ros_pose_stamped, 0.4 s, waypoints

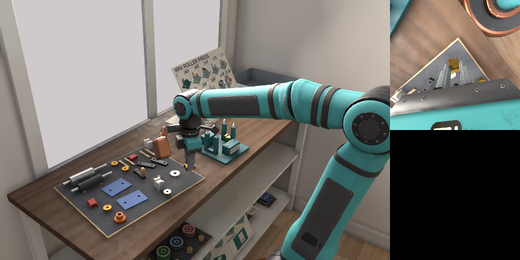R 438 -130 62, 0 0 -100, -68 73 0, 21. Camera 32 795 740, 34 -81 -47, -92 -39 2
pose: {position: {x: 0.4376, y: -0.1304, z: 0.0616}, orientation: {x: 0.365, y: -0.931, z: -0.002, w: 0.000}}
gripper: {position: 0.0206}

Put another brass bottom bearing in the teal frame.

pose: {position: {x: 0.4320, y: -0.2260, z: 0.1249}, orientation: {x: 0.072, y: -0.997, z: -0.001, w: 0.002}}
gripper: {position: 0.0000}
